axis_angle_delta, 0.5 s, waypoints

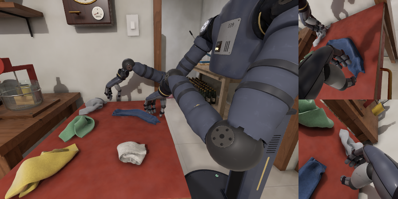R 622 -249 884, 0 -14 -99, 100 0 0, 32, tips 15 24 124, 21 71 125, 4 70 126, -12 71 121, -28 73 110. L 372 -62 863, 3 -3 -100, -62 78 -4, 35, tips 15 -22 124, 21 -72 125, 4 -72 125, -12 -72 121, -28 -74 109. Base. Camera 417 548 1161, -1 -94 -35, -100 2 -3

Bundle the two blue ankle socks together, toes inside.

right position: 0.0 0.0 0.0; gripper: 3.2; thumb: 0.1 0.0 0.0; index: 0.0 0.0 0.0; middle: 0.0 0.0 0.0; ring: 0.0 0.0 0.0; little: 0.0 0.0 0.0
left position: 0.8 -1.8 -2.4; rotation: -0.76 -0.63 0.18 3.0; thumb: 0.0 0.0 0.0; index: 0.0 0.1 0.0; middle: 0.0 0.0 0.0; ring: 0.0 0.0 0.0; little: 0.0 0.0 0.0
